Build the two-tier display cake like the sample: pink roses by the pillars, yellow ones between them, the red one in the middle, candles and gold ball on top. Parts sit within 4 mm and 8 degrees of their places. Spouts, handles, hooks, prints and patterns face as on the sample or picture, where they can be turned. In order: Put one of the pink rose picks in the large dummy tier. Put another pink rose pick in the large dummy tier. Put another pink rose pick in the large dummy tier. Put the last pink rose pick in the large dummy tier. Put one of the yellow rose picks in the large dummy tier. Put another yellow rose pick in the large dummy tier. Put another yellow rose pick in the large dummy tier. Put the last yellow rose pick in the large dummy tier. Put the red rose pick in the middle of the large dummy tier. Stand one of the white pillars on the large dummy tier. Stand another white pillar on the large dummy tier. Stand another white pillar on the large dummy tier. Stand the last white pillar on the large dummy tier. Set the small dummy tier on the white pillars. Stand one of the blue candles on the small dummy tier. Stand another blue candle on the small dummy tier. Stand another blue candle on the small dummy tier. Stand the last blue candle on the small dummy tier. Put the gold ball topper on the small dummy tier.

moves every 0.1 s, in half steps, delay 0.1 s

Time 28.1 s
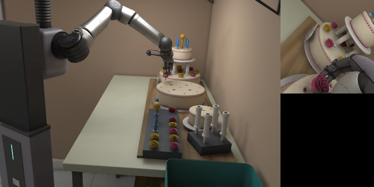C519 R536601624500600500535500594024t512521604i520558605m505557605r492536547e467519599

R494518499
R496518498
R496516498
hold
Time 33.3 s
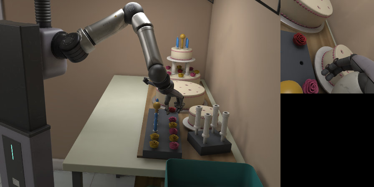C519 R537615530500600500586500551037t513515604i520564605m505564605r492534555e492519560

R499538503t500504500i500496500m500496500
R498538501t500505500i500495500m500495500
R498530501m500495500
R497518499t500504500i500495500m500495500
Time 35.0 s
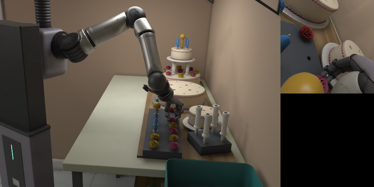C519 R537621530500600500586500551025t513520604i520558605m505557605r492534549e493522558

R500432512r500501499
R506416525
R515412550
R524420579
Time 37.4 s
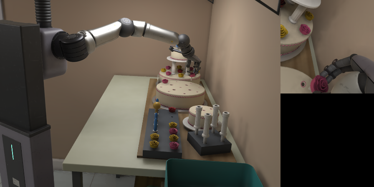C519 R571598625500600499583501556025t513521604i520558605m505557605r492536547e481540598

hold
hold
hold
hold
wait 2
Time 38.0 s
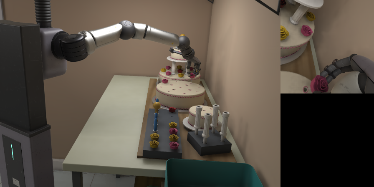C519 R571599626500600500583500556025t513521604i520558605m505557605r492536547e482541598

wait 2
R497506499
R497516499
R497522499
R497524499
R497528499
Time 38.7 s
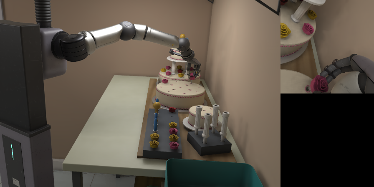C519 R571603626500600500583500556025t513521604i520558605m505557605r492536547e482542598

R497532499
R500534500
R500532500
hold
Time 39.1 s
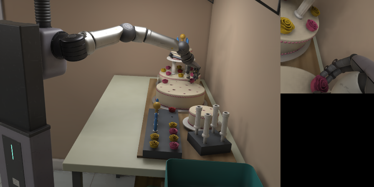C519 R571607626500600500583500556025t513521604i520558605m505557605r492536547e483544597

hold
R499510498
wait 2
R499506498t501511497i499495499m500495498
R499502498t499500500i500499500m500499500
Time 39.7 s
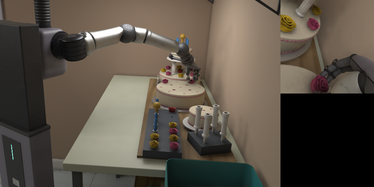C519 R571608626500600500583500556024t513520604i520558605m505557605r492536547e483545597

R499500498t500499500i500502500m500502500
R499498498t500498500i500503500m500503500
R499496498t500497500i500504500m500504500
R497490499t500496500i500505500m500505500r500499502
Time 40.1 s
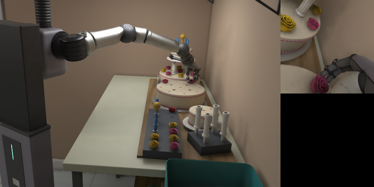C519 R571608626500600500583500556030t513518604i520560605m505559605r492536547e483544597

R497474499i500502500r500499504
R495458496i500501500r500499504
R492440479r500499505
R484430456500502500500r500499504e477444505
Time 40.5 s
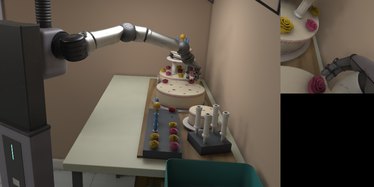C519 R571604625500600500583500556037t513514604i520563605m505563605r492534551e482541597

R476438421500506500500r500500503e471430502
R465456392500508500500r500500502e470426498
R459476372500508500500e474424486
R456490364500508500500t500501500e483432477
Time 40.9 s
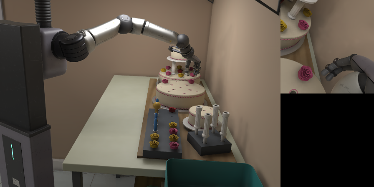C519 R568595613500600500584500554037t513514604i520563605m505564605r492534555e478529597

R457498361500508500500e491440470
R457504361498508501500
R457506361498510501500
R457508361498510501500i500501500e509460454
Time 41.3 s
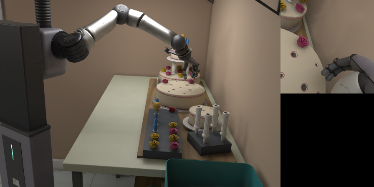C519 R561595590500600500587500550036t513515604i520563605m505564605r492534555e477520592

R457508361500510500500e512466452
R457510361500508500500e517474449
R457510361500508500500e521478447
R457512361498508501500e525484442
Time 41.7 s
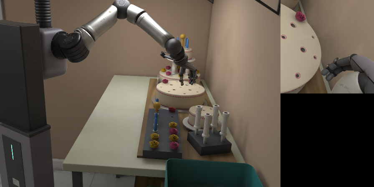C519 R555596568500600500589500545037t513515604i520564605m505564605r492534555e479515583

R456514364498508501500e528488440
R456514364500510500500e530494436
R458516363500510500500
R458516363500510500500
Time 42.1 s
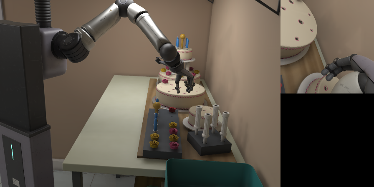C519 R548599545500600500591500541037t513515604i520564605m505564605r492534555e483513573

R458520363500508500500
R458522366498508501500
R459528368498508501500e534526419
R461532371498508501500e534534419
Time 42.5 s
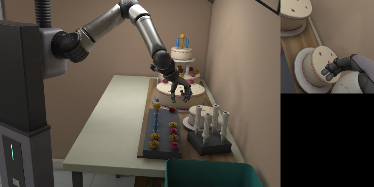C519 R541602523500600500593500536037t513515604i520564605m505564605r492534555e489515559

R466540387500508500500e532540423
R472546407
R480546439499504498500
R487542465
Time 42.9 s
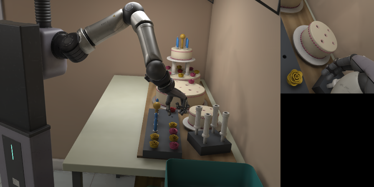C519 R536609505500600500595500533037t513515604i520564605m505564605r492534555e493521548

R494528487
hold
R498504501
hold
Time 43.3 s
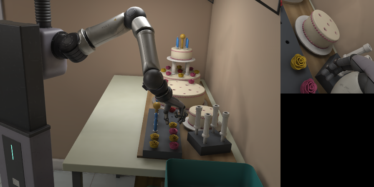C519 R535613502500600500595500532037t513515604i520564605m505564605r492534555e494523545

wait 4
R499498503
hold
hold
R499508503
R500520504
R499534503
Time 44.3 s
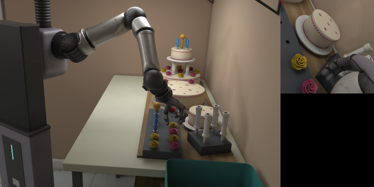C519 R535614502500600500595500532037t513515604i520564605m505564605r492534555e494523545

R499542503t500504500i500497500m500496500
R498540501t500505500i500496500
R498532504i500496500m500496500
R498520501t500504500i500496500m500496500
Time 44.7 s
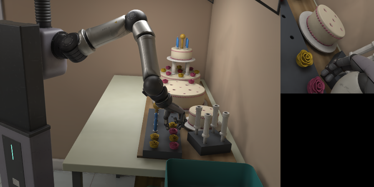C519 R535621502500600500595500532030t513518604i520561605m505560605r492534555e495526542

Rt500499500i500496500m500498500
Ri500496500m500501500
Rt500507499i500498500m500497500
Rt501518496i499496499m500493498r500500498
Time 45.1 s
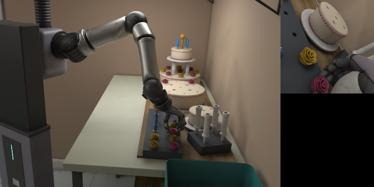C519 R535622502501600500595500532029t513518604i520558605m505559605r492534555e495527541

Rt502524493i499492498m500490497
Rm500490496r500500497
Ri499489497m500488496
Rr500500498
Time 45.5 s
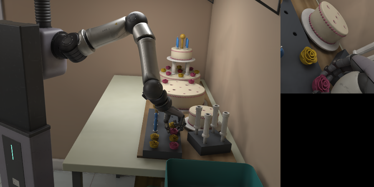C519 R535623502501600500595500532024t513522604i520558605m505559605r492534553e495527541

Rt502521493r500500498
R499492503
R498480501r500500498
R499464503t502518495i499492498m499490497r500500498
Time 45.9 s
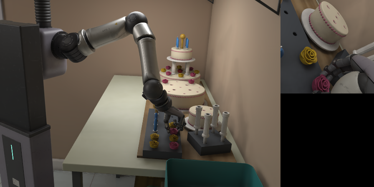C519 R535622502500600500595500532024t513521604i520558605m506558605r492534551e495526542

R499448506t502515496i499493498m499491497r500500498
R506438520r500501498
R517432546500496500500
R531436575500492500500t501515496
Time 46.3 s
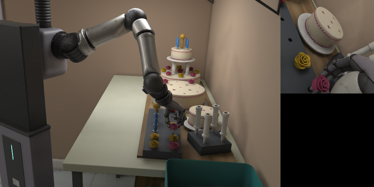C519 R536614504501600500595500532025t513521604i520558605m505558605r492534548e493522547

R541444602501490502500
R548456616501490502500m500492497r500501499e478474578
R550464624500488500500e480482577
R552470626500488500500e479490572
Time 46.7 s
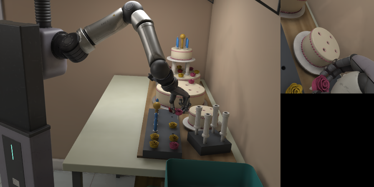C519 R543606519500600500593500537025t513521604i520558605m505558605r492535547e490516559

R553472628500488500500e481494567
R553474628500488500500e480498562
R551476629500486500500e483502558
R551478629500486500500e486510556
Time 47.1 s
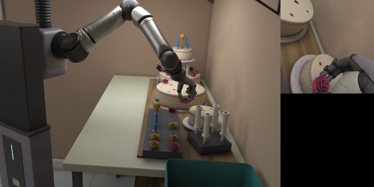C519 R552601540500600500590500543025t513521604i520558605m505558605r492536547e487516570

R551480629502488499500e488516552
R553482628502488499500e492522550
R553482628502488499500
R553484628500488500500
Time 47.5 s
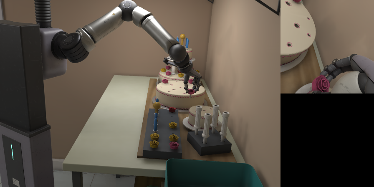C519 R561598561500600500587500550025t513521604i520558605m505558605r492536547e485519578

R552486626500488500500
R547490619500488500500e507544533
R541498606502488499500e510548527
R532506584
